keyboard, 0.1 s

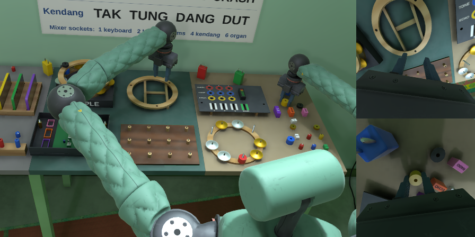R 611 1151 1439, 0 100 0, 74 0 -68, 30. L 29 1010 1368, 0 100 0, 86 0 -50, 44. Base. Camera 1166, 7 67 74, 100 -10 0

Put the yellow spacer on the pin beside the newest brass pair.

R> r19 x8
